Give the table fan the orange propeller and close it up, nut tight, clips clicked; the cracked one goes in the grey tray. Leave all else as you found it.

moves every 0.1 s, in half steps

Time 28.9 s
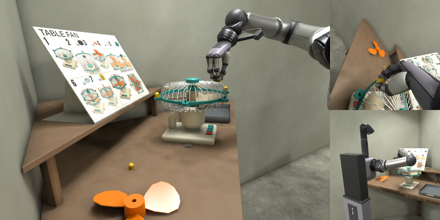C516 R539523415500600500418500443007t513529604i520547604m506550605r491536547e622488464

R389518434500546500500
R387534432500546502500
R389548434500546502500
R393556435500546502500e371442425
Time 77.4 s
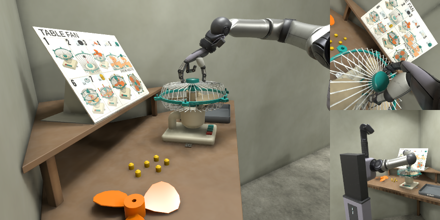C516 R524528444500600500402500521066t513500605i520578605m505578605r492534556e619488464

Rt500505500i500494500m500495500
R498498498t500512500i500487500m500488500
Rt500512500i500487500m500488500
Rt500511500i500493500m500488500
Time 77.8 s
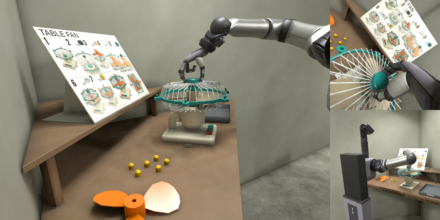C516 R524528444500600500402500521046t512510605i520568605m505568605r492534556e618488464

Rt500499500i500501500m500495500
Rt500504500i500498500m500499500
Rt501514498i499493499m500495499r500500498
Rt502524496i499488499m500491498
Rt502525495i499488498m500489497r500500497
Rt502525494i499486498m500487497
R500494498r500500498
R500480498r500500498
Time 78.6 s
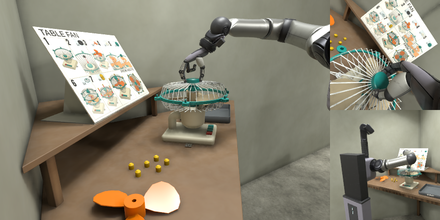C516 R524528444500600500402500521043t512512604i521567605m505567605r492534552e618488464

R500462498r500500498
R500442498
R501424492r500500498
R502408484
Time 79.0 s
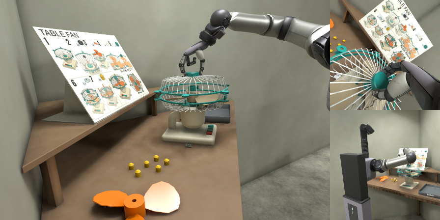C516 R524520444500600499402500521043t512512604i521567605m505567605r492534550e618485463

R504408463
R506418432r500501498
R510440403e477454481
R511462385
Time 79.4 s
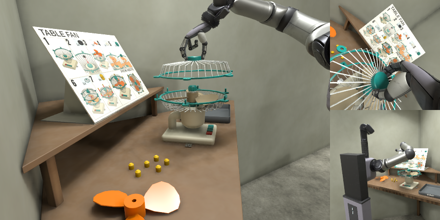C516 R525507435500600500402500521043t512512604i521567605m505567605r492535548e616477460

R512480379
R514492379t503525495r500501499
R514502377
R514510377e458448462
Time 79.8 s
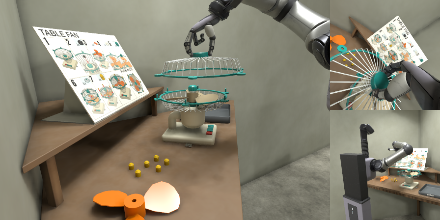C516 R527505415500600500402500521043t513511604i521566605m505567605r492536547e610469456

R513518375e451450457
R513526375
R515534370
R514540368
